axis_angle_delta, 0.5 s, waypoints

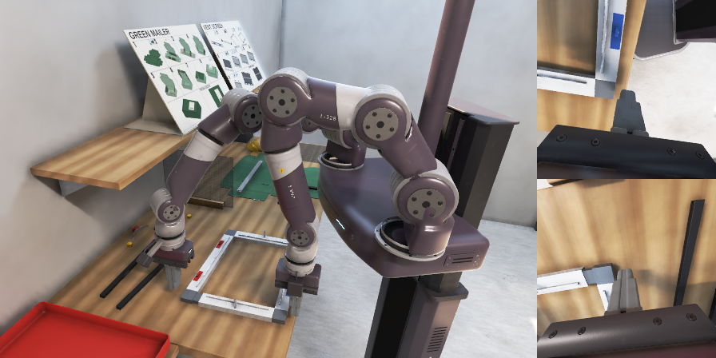R 532 -18 42, 0 1 -100, 91 -41 0, 0. L 251 107 44, -1 0 -100, -91 41 1, 0. Base. Camera 448 704 681, -18 -88 -44, -98 18 4

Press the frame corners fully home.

right position: -0.6 0.3 -2.1; rotation: -0.31 -0.70 0.64 0.8
left position: 0.2 -0.3 -2.0
base: 0.0 0.0 0.0
